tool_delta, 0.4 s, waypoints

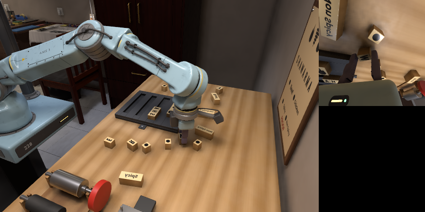R 71 420 476, 1 100 0, 9 -1 -100, 34. Base. Camera 449, -1 54 84, 100 1 0

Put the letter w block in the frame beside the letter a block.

R500500501500500500485 B500500500
